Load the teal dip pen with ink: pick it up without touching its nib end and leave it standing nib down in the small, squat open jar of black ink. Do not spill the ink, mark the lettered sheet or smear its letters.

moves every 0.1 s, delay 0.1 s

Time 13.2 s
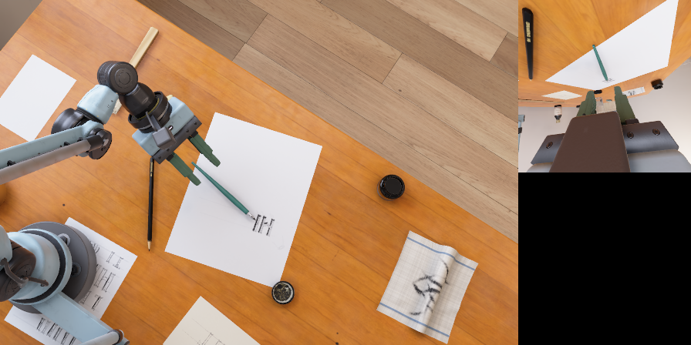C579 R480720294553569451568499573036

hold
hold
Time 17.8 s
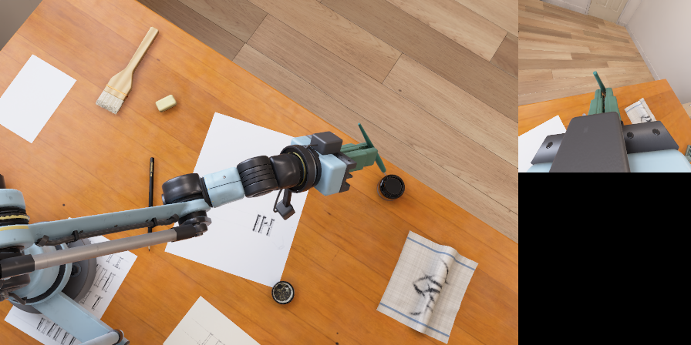C579 R547703298581552527556445438007

hold
hold
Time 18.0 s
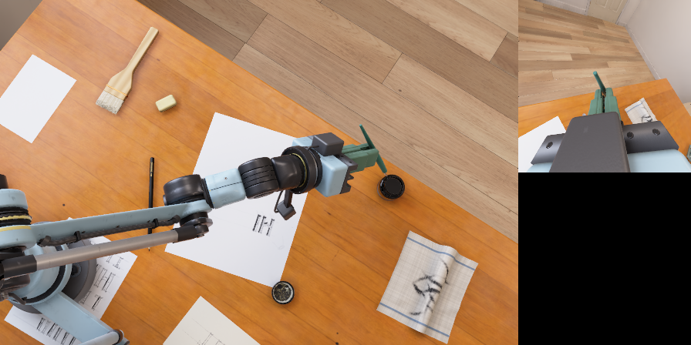C579 R548703298581552527556446438007

hold
R502503500
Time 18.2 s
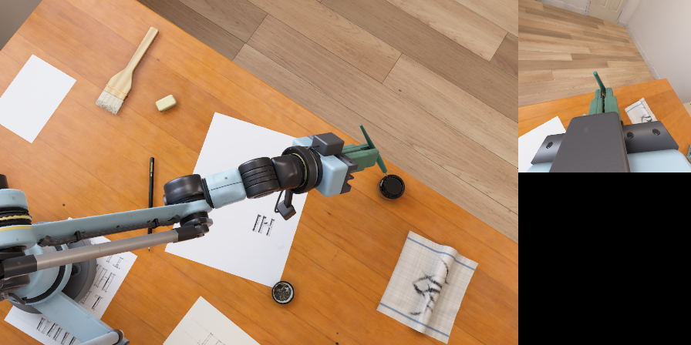C579 R548703298581552527556446438007

R504508499
R507513496
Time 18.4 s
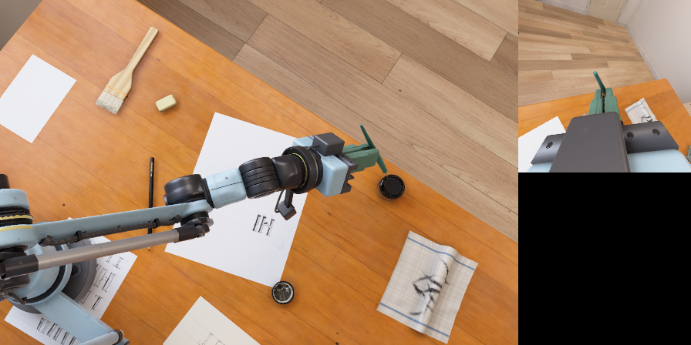C579 R548704298581552527556446438007

R508516494
R509517493
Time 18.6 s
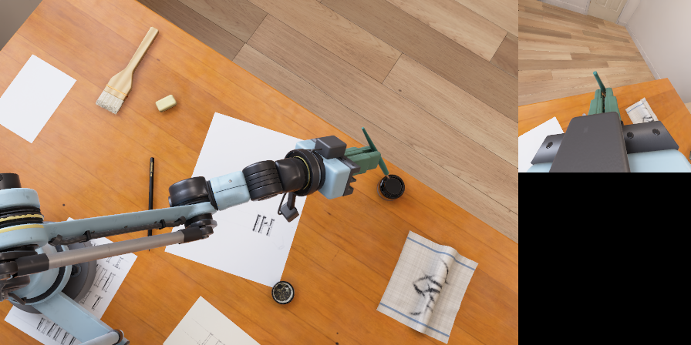C579 R550707297581552527556445438007

R509518494
R509518494
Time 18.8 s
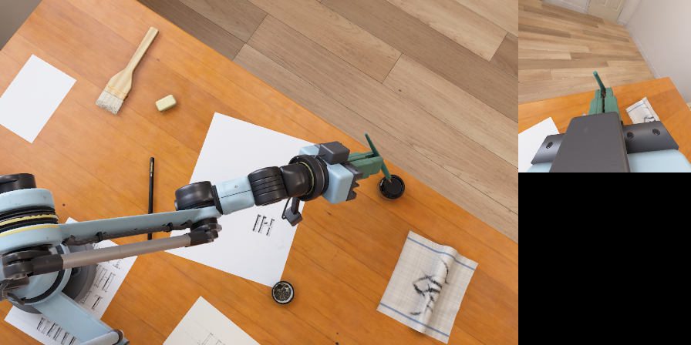C579 R552710296581552527556445438007

R509517494
R507515495
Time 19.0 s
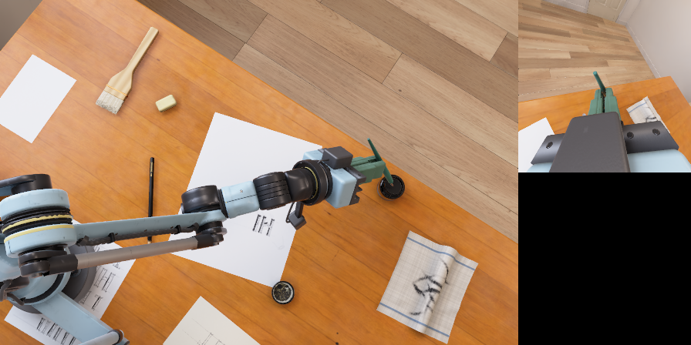C579 R553714294581552527556445438007

R505512496
R503508498
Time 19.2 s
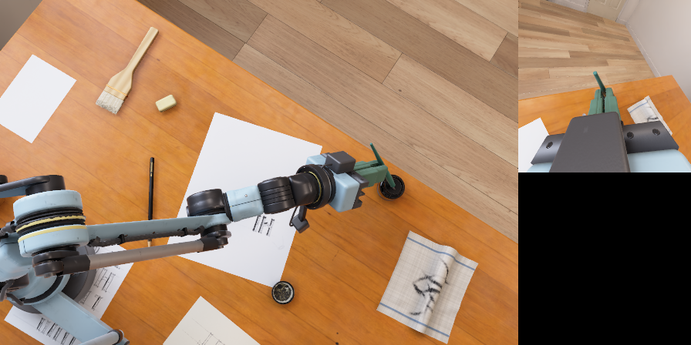C579 R554716294581552527556445438007

R502505499
hold
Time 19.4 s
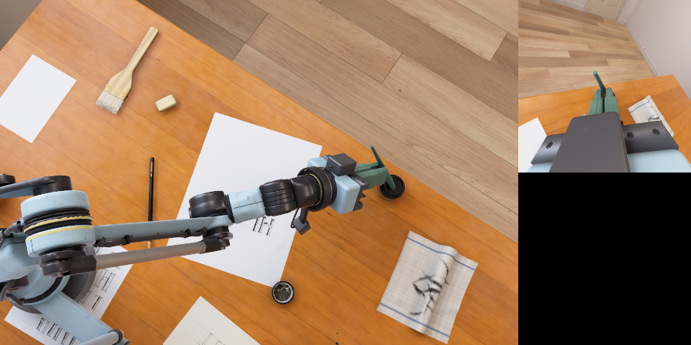C579 R555717294581552527556446438007

hold
hold
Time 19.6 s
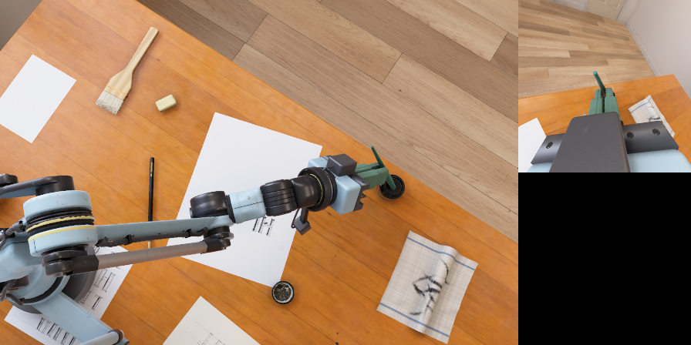C579 R555718293581552527556446438007

R500500499500500500525
hold
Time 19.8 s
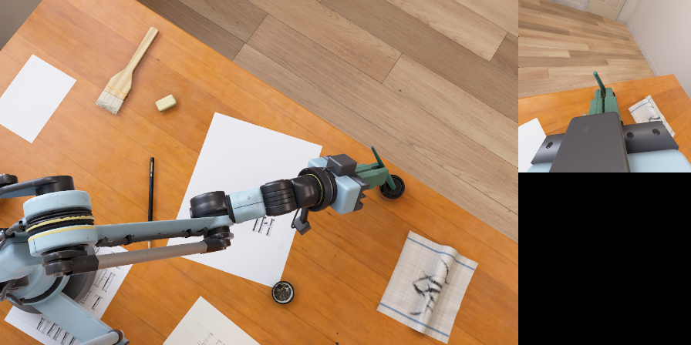C579 R555718293581552527556446438007

hold
hold
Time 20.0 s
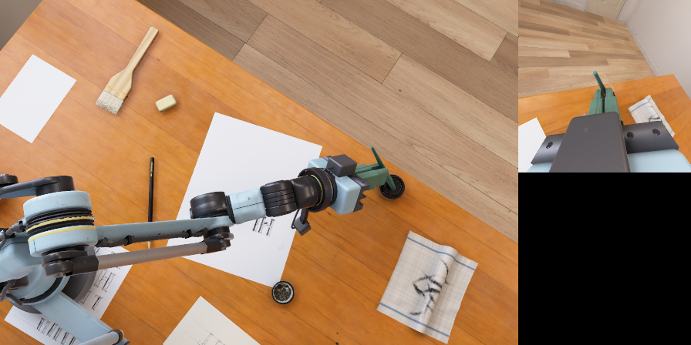C579 R555718293581552527556446438014

hold
hold
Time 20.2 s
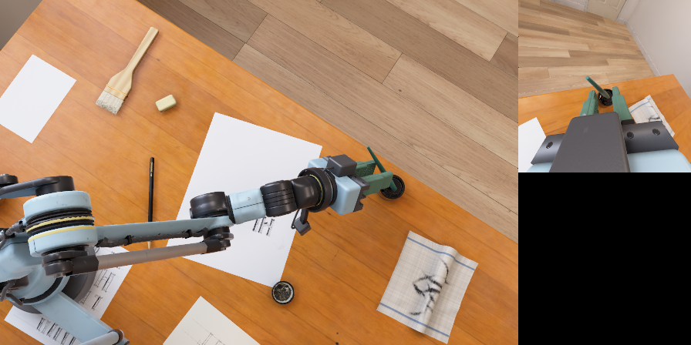C579 R555718293581552527556446438032

R499499500500500500508
R496497499
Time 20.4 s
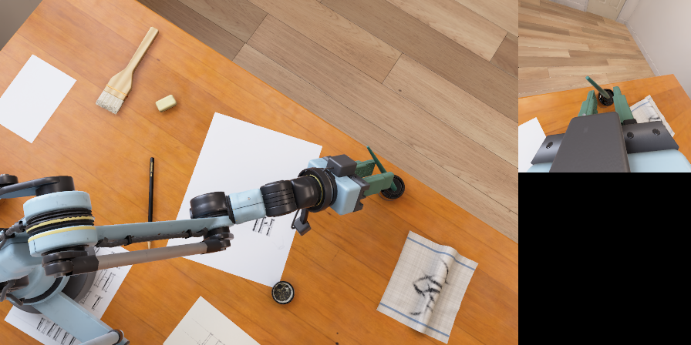C579 R555717293581552527556446438040

R490493497500500500513
R482486494
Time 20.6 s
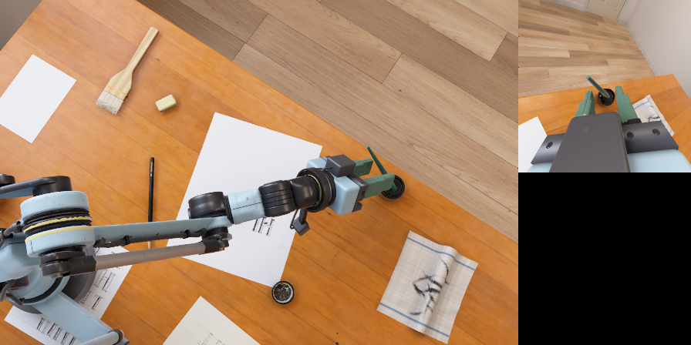C579 R554717293581552527556446438047

R475479491500500500514
R471474490
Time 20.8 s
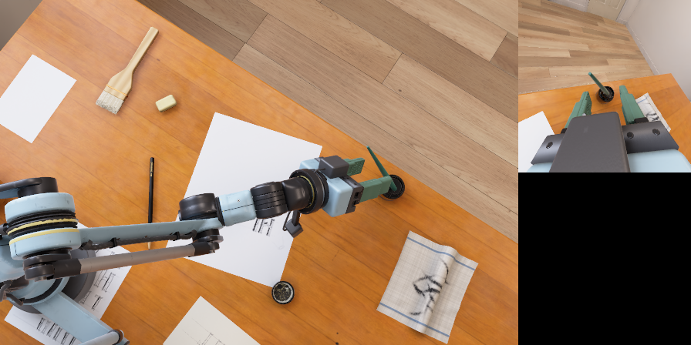C579 R549713291581552527556446438067

R471471490500500500514
R473470490
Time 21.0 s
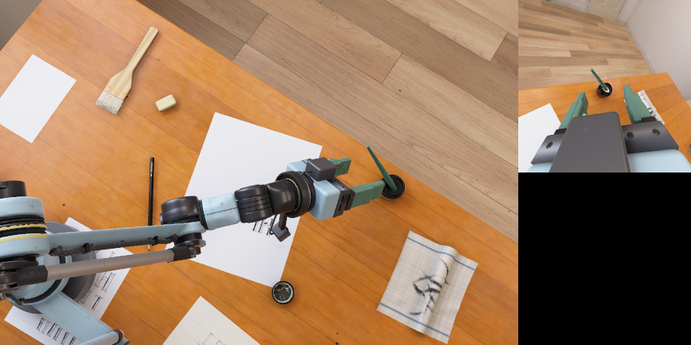C579 R544708290581552527556445438074

R475471491500500500514
R481477493
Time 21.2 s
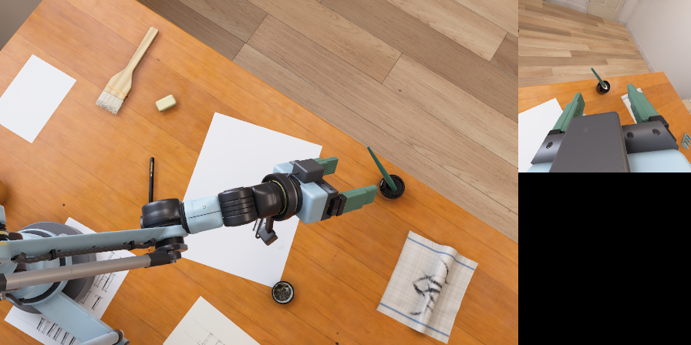C579 R538701287581552527556446438094

R488484496
R495492498
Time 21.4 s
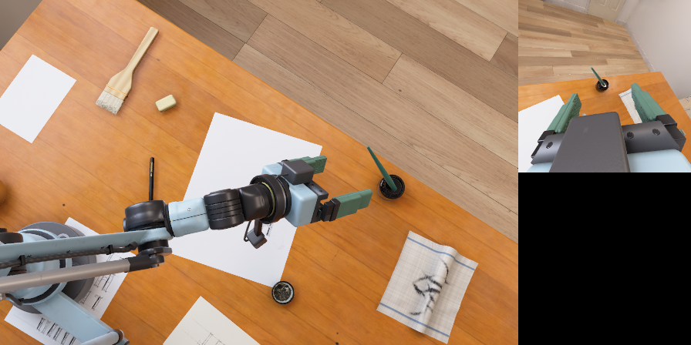C579 R535698287581552527556446438094

R498497500
hold
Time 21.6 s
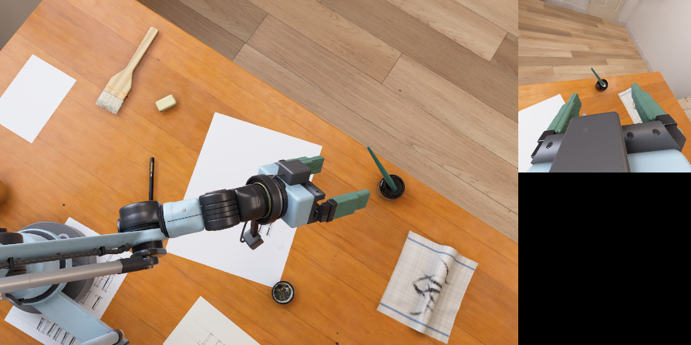C579 R535697286581552527556446438094

hold
hold
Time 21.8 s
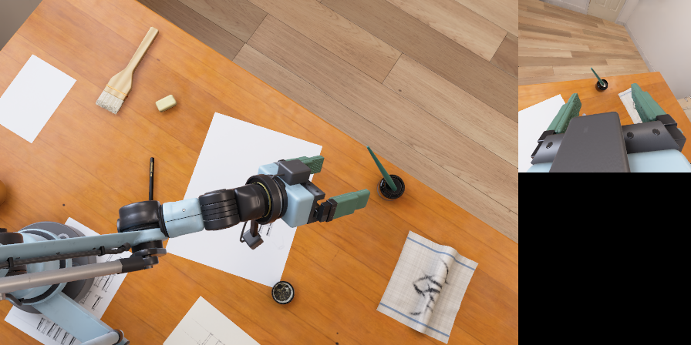C579 R535697286581552527556446438094

hold
hold
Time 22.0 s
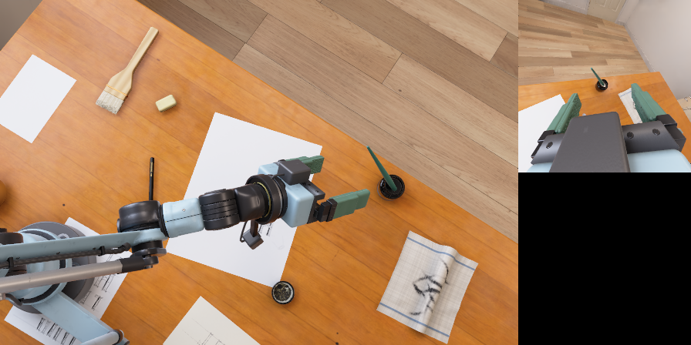C579 R535697286581552527556446438094

hold
hold
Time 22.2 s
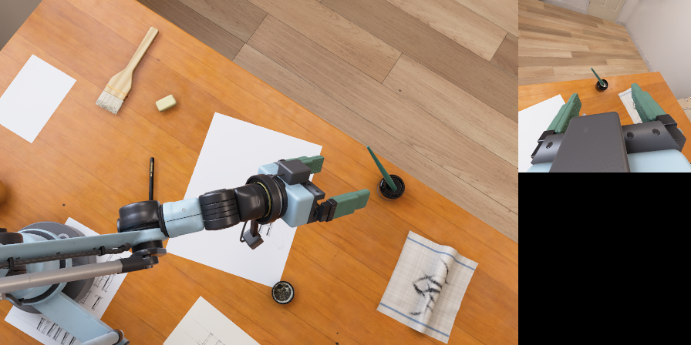C579 R535697287581552527556445438094

hold
hold
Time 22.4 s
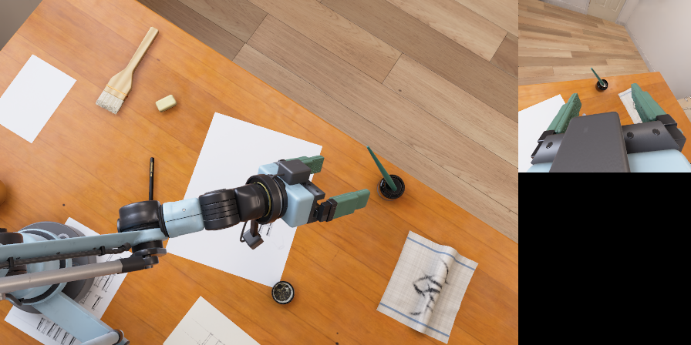C579 R535697287581552527556445438094

hold
hold
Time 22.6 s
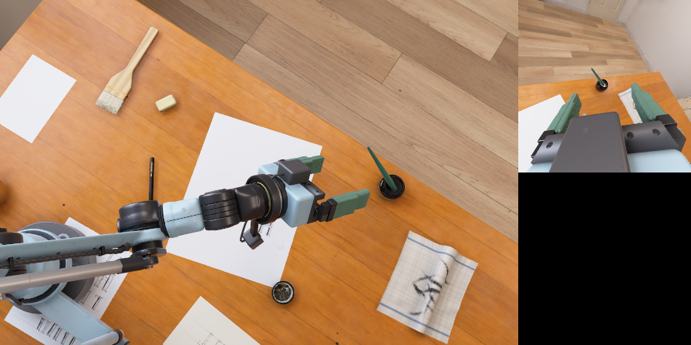C579 R535697287581552527556445438094

hold
hold
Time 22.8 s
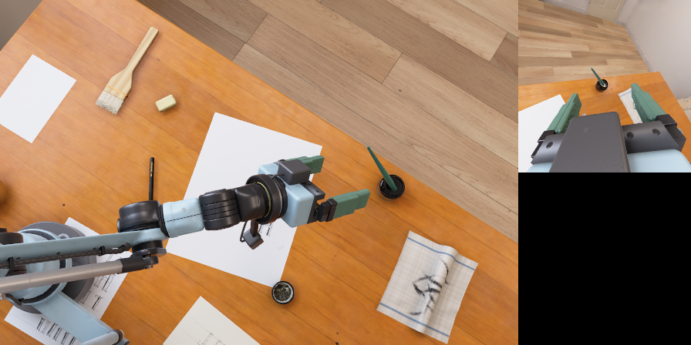C579 R535697287581552527556445438094

hold
hold
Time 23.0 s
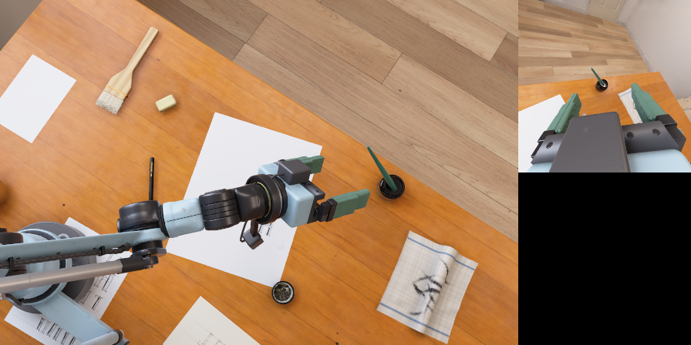C579 R535697287581552527556445438094

done
